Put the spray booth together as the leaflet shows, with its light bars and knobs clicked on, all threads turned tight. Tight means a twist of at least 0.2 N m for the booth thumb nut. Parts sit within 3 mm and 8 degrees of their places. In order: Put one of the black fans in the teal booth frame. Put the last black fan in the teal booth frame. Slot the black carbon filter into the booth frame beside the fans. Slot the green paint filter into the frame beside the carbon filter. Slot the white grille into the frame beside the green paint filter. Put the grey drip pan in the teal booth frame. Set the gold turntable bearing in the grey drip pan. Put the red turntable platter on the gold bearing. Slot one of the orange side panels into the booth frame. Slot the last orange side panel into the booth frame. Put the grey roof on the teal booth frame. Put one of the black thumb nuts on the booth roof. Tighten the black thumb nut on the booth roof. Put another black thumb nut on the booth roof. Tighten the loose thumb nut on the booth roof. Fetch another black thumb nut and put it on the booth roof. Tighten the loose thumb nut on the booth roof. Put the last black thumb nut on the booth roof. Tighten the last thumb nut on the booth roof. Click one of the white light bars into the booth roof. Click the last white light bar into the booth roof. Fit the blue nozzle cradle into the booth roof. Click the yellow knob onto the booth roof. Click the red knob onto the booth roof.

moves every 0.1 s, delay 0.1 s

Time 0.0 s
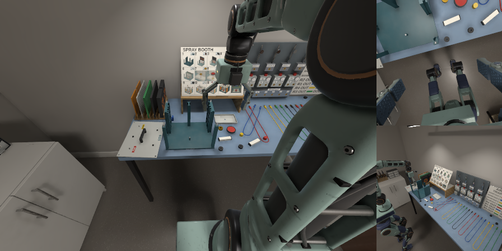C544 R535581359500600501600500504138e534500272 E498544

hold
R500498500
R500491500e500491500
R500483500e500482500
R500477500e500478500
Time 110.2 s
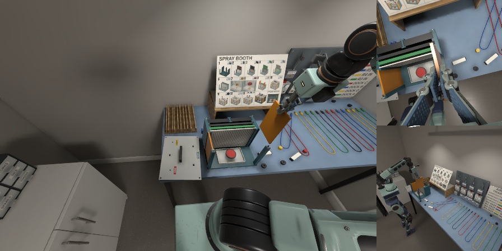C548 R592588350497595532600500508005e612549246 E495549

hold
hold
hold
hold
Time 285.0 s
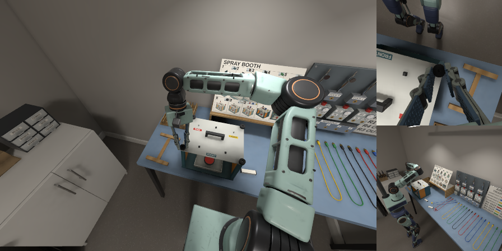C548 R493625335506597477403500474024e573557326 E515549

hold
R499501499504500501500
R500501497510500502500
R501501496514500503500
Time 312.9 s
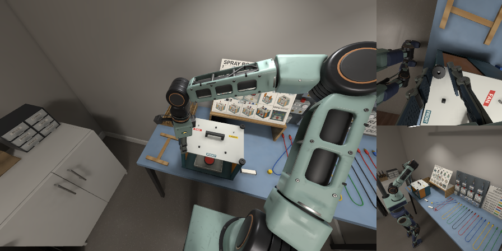C548 R493627334500600500465500594035e575532310 E515549

R500501500500446500500e508525514
R500501500500446499500
R500500500500446500500e505525513
R500500500500446500500
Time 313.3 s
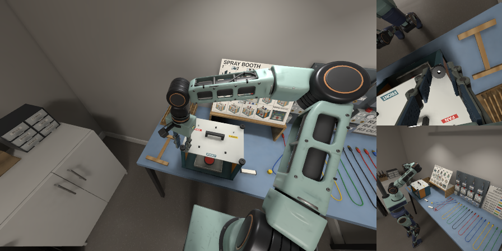C548 R493627334500600500407500538035e578543317 E515549

R500500500500446500500e503523511
R499500500500450500500
R499501500500469500500
R500500500500490500500
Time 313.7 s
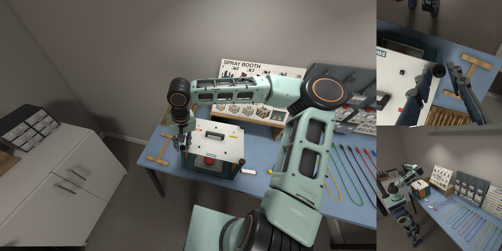C548 R493627334500600500407500464035e580553321 E515549

hold
hold
R500500500500501500478
R500500500500505500500
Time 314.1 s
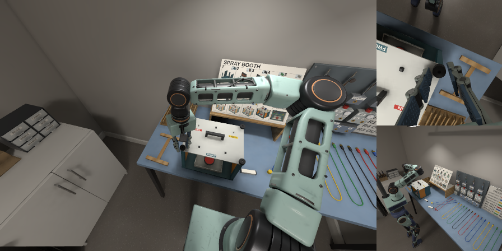C548 R493627334500600500408500461035e580554322 E515549

R500500500500522500500e499493497
R500500500500541500500
R500500500500550500500e496480491
R500500500500553500500
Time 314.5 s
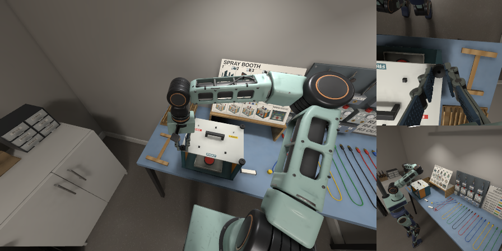C548 R493627334500600500400500502023e580550320 E515549

R500500500500553500500e494478489
R499500500500552499500
R499500500500552499500e491477489
R499500500500552500500
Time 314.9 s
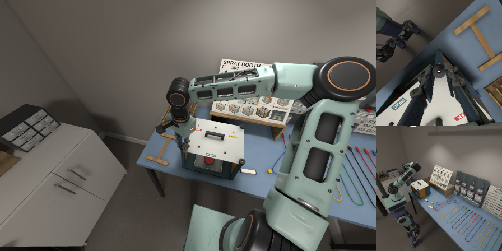C548 R493627334500600500432500574023e577540315 E515549

R499500500500552500500e489477487
R499500500500552499500
R498500501500552499500
R498500501500553500500e484478485
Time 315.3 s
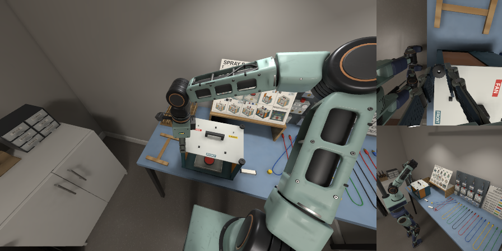C548 R493627334500600500505500600023e573530309 E515549

R498500501500553500500
R499500501500552500500
R499500502500553500500e481480483
R499500502500553500500
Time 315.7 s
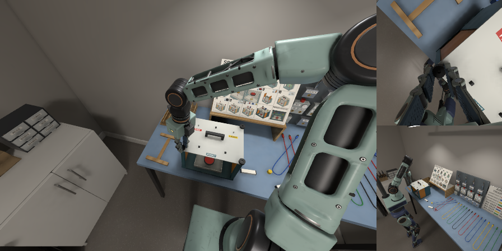C548 R493627334500600500575500566023e566520301 E515549

R499500502500553500500e479483484
R499500502500550499500
R500500502501533499500
hold
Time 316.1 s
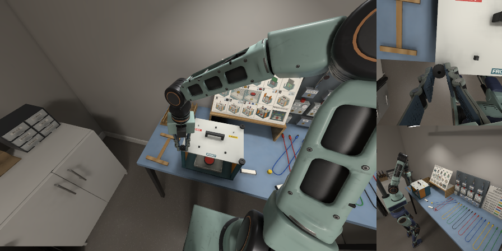C548 R493627334500600499600500501023e558513295 E515549

hold
R500500501500502500500
R500500501500504500500
R500500501500516500500e496498497
